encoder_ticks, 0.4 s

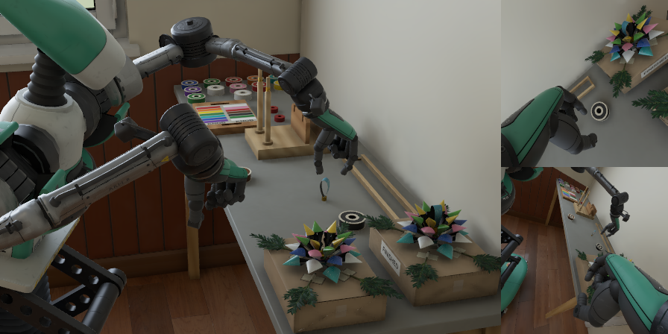R joints 144 79 -106 112 135 -80 -37, 415 -229 254, -8 8 -99, 25 97 6, 13, tips 17 27 106, 17 66 108, 6 44 74, -10 40 66, -22 39 59. L joints 126 47 -107 96 77 -75 66, 615 210 144, -12 -1 -99, -95 -28 12, 24, tips 15 -18 124, 15 -71 125, 6 -43 74, -10 -40 65, -21 -39 59. Torso joints 154. Base. Camera 582 -1165 774, -9 90 -42, 99 10 0
3689,2948,838,3327,3588,1143,1628,13,17,27,106,17,66,108,6,44,74,-10,40,66,-22,39,59,3485,2581,826,3138,2920,1189,2804,24,15,-18,124,15,-71,125,6,-43,74,-10,-40,65,-21,-39,59,154,0,0,2048

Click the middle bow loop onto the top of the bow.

3687,2948,837,3328,3586,1144,1627,13,17,28,107,17,66,108,6,44,74,-10,40,66,-21,39,59,3464,2767,822,3182,2941,1354,2472,21,15,-20,124,15,-70,125,6,-44,75,-11,-40,66,-21,-39,60,155,0,0,2048
